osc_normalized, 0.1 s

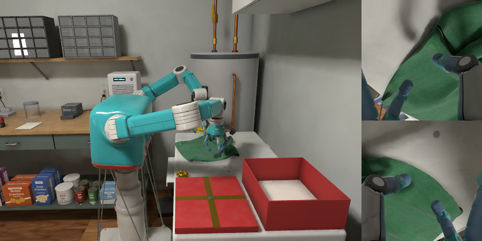R 473 -159 65, 0 0 -100, -100 -3 0, 42, tips 0 -28 123, 96 0 109, 0 27 123, -96 0 108. L 419 110 63, 1 0 -100, 98 22 1, 41, tips 0 28 123, 96 0 108, 0 -27 123, -96 0 108. Base. Camera 306 -1214 529, 0 96 -29, 100 -1 -2

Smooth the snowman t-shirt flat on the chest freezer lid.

[0.007, 0.015, -0.037, 0.000, 0.003, 0.064, 0.34, 0.000, 0.000, 0.000, 0.000, 0.000, 0.000, 0.000, 0.000, 0.000, 0.000, 0.000, 0.000, -0.024, -0.009, -0.028, -0.007, 0.001, 0.082, 0.34, 0.000, 0.000, 0.000, 0.000, 0.000, 0.000, 0.000, 0.000, 0.000, 0.000, 0.000, 0.000, 0.000, 0.000, 0.000]
